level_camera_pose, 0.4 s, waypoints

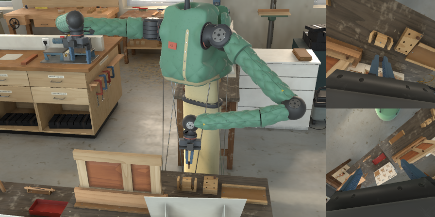R -449 556 1742, 0 100 0, 82 0 -57, 110. L 97 1051 1505, -6 98 -20, 100 5 -5, 11. Base. Camera 1231, -2 44 90, 100 4 0
R388639686500600500582500443110 L524763626494598480600505495011 B500500500

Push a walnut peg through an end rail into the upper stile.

R387639686 L497743614489576436599503486000
